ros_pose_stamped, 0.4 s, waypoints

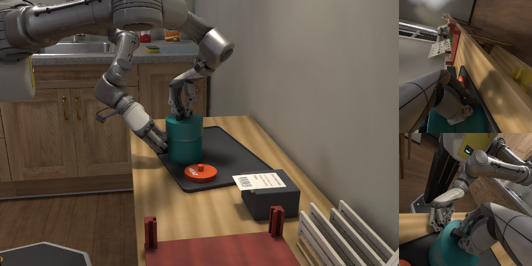R 528 -294 153, 0 -2 -100, -53 84 -2, 9, tips 16 37 134, 31 61 134, 6 64 135, -10 65 132. L 456 -287 54, 68 -4 -73, 6 100 0, 10, tips 16 -36 134, 26 -62 136, 6 -62 135, -11 -47 60. Camera 61 -1406 541, 40 85 -35, 91 -42 1
right_pose: {position: {x: 0.5285, y: -0.2941, z: 0.1529}, orientation: {x: 0.278, y: -0.960, z: 0.010, w: 0.002}}
right_gripper: {position: 0.0094}
right_thumb: {thumb_x: 0.0162, thumb_y: 0.0366, thumb_z: 0.1343}
right_index: {index_x: 0.0312, index_y: 0.0608, index_z: 0.1341}
right_middle: {middle_x: 0.0059, middle_y: 0.0636, middle_z: 0.1350}
right_ring: {ring_x: -0.0104, ring_y: 0.0646, ring_z: 0.1317}
left_pose: {position: {x: 0.4564, y: -0.2874, z: 0.0538}, orientation: {x: 0.029, y: 0.930, z: -0.010, w: 0.365}}
left_gripper: {position: 0.0096}
left_thumb: {thumb_x: 0.0162, thumb_y: -0.0359, thumb_z: 0.1336}
left_index: {index_x: 0.0258, index_y: -0.0616, index_z: 0.1356}
left_middle: {middle_x: 0.0061, middle_y: -0.0618, middle_z: 0.1347}
left_ring: {ring_x: -0.0106, ring_y: -0.0467, ring_z: 0.0604}

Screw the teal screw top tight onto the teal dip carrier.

right_pose: {position: {x: 0.5267, y: -0.2892, z: 0.1515}, orientation: {x: -0.137, y: -0.991, z: 0.005, w: 0.000}}
right_gripper: {position: 0.0000}
right_thumb: {thumb_x: 0.0223, thumb_y: 0.0798, thumb_z: 0.1103}
right_index: {index_x: 0.0219, index_y: 0.0421, index_z: 0.1246}
right_middle: {middle_x: 0.0055, middle_y: 0.0514, middle_z: 0.1294}
right_ring: {ring_x: -0.0116, ring_y: 0.0559, ring_z: 0.1294}
left_pose: {position: {x: 0.4565, y: -0.2875, z: 0.0539}, orientation: {x: 0.028, y: 0.930, z: -0.009, w: 0.366}}
left_gripper: {position: 0.0000}
left_thumb: {thumb_x: 0.0132, thumb_y: -0.0769, thumb_z: 0.1116}
left_index: {index_x: 0.0225, index_y: -0.0448, index_z: 0.1284}
left_middle: {middle_x: 0.0051, middle_y: -0.0407, middle_z: 0.1217}
left_ring: {ring_x: -0.0106, ring_y: -0.0468, ring_z: 0.0604}
